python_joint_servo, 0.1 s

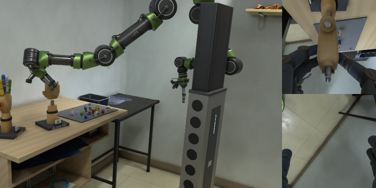R joints -1 -45 139 0 -107 36, 208 -269 134, 33 -37 -87, 76 -43 48, 126, tips 0 -75 146, 12 74 147, -12 74 147. L joints 49 43 49 58 -93 140, 551 543 226, -3 -65 -76, 99 -13 7, 21, tips 0 18 145, 12 -21 146, -12 -19 146. Torso joints 827. Base. Camera -730 1457 552, 58 -79 -22, -79 -60 7
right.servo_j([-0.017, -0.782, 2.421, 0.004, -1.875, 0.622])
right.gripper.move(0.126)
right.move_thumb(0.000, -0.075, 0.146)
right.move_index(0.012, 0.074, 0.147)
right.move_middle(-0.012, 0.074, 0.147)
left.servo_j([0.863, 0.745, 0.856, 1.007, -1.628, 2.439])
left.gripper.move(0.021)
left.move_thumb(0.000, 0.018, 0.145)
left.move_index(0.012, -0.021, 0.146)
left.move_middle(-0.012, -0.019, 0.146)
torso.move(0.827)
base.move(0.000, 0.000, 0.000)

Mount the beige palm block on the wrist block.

left.servo_j([0.861, 0.754, 0.815, 1.001, -1.613, 2.418])
left.gripper.move(0.007)
left.move_thumb(0.000, 0.004, 0.140)
left.move_index(0.012, -0.008, 0.141)
left.move_middle(-0.012, -0.004, 0.141)
